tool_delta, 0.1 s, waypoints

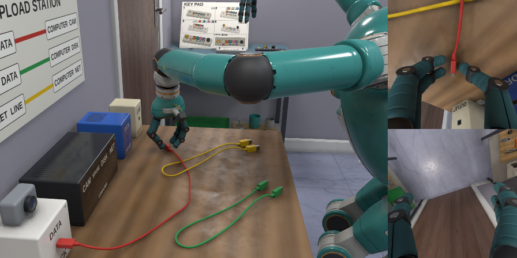R 211 175 1569, 0 100 0, -39 0 -92, 126, tips 0 -75 146, 12 74 147, -12 74 147. L -68 449 1001, -2 99 17, -88 6 -47, 20, tips 0 19 145, 12 -18 146, -12 -18 147. Base. Camera 474, 0 38 93, 100 -1 0

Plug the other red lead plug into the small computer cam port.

R500500500 L501500503500500499499t500500500i500500500m500501500 B500500500
